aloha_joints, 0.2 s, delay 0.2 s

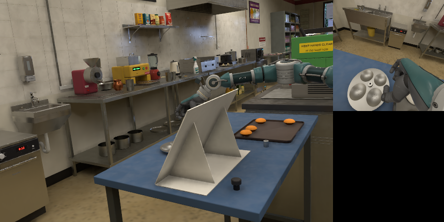R joints 96 34 -102 59 -78 40 -145, 768 -133 116, 4 45 -89, 100 -6 1, 24, tips 16 20 107, 16 75 109, 7 43 74, -10 40 66, -22 39 60. Torso joints 632. Base. Camera 63 1018 440, 56 -80 -20, -83 -55 -9
[1.671, 0.589, -1.777, 1.026, -1.363, 0.696, -2.534, 0.25, 0.016, 0.020, 0.107, 0.016, 0.075, 0.109, 0.007, 0.043, 0.074, -0.010, 0.040, 0.066, -0.022, 0.039, 0.060, 0.632, 0.000, 0.000, 0.000]

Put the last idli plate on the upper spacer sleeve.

[1.578, 0.454, -1.803, 0.966, -1.432, 0.633, -2.513, 0.19, 0.017, 0.023, 0.106, 0.017, 0.069, 0.108, 0.007, 0.043, 0.075, -0.010, 0.040, 0.067, -0.021, 0.040, 0.060, 0.633, 0.000, 0.000, 0.000]
